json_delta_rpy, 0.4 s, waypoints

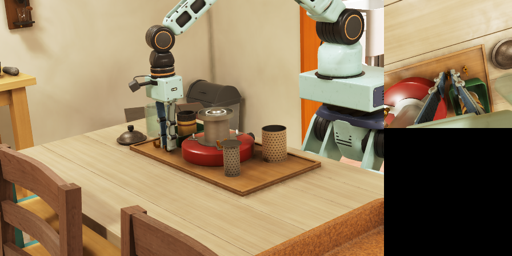R 598 -122 37, 0 0 -100, -3 -100 0, 18. Base. Camera 1494 1187 547, -57 -77 -29, -79 61 -7

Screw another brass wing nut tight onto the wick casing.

{"arm": {"position": {"x": 0.3, "y": 0.0, "z": 0.1}, "grip": 0.01}, "base": {"forward": -0.2, "left": 0.1, "turn_left": 0.0}}
